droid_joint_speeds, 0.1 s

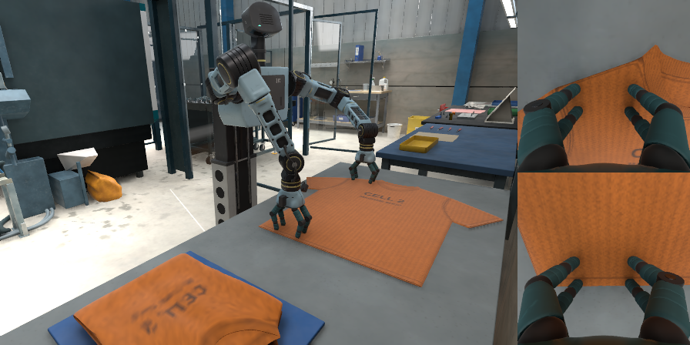R joints -66 146 14 104 106 -27 47, 415 -296 20, 0 0 -100, 100 0 0, 64, tips 19 -40 131, 19 40 131, -19 40 131, -19 -40 131. L joints 55 65 -84 103 -111 69 42, 415 304 19, -1 0 -100, 100 0 -1, 63, tips 19 40 131, 19 -39 131, -19 -39 131, -19 39 131. Torso joints 751. Base. Camera 899 -1022 486, -61 73 -31, 77 64 -2

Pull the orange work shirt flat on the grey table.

[0.01, 0.01, -0.01, 0.00, 0.01, 0.01, 0.00, 0.43, 0.000, 0.000, 0.000, 0.000, 0.000, 0.000, 0.000, 0.000, 0.000, 0.000, 0.000, 0.000, -0.01, 0.01, 0.00, 0.02, -0.01, -0.01, 0.01, 0.43, 0.000, 0.000, 0.000, 0.000, 0.000, 0.000, 0.000, 0.000, 0.000, 0.000, 0.000, 0.000, 0.000, 0.000, 0.000, 0.00]
